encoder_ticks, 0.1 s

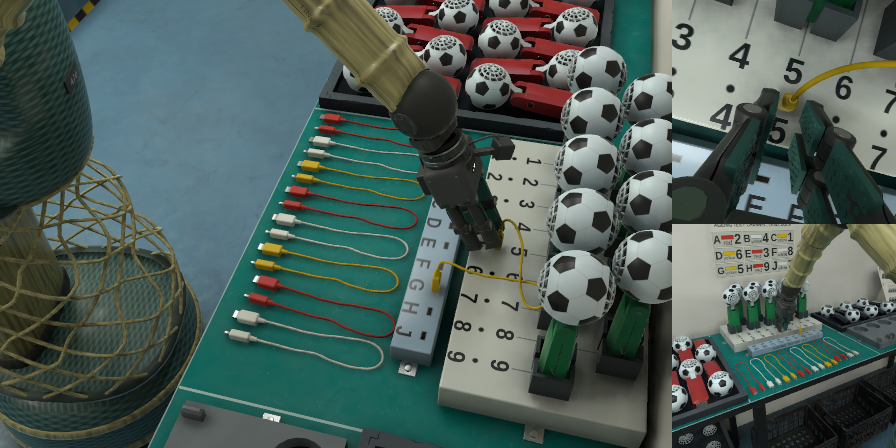R joints 136 -10 -19 92 39 -27 -24, 907 -314 78, 40 -8 -91, -19 -98 0, 21. Torso joints 517. Camera 799 -1071 889, -9 68 -73, 100 8 -5
3593,1935,1830,3089,2489,1736,1777,21,517

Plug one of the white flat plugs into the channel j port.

3602,1932,1829,3094,2487,1731,1779,26,517
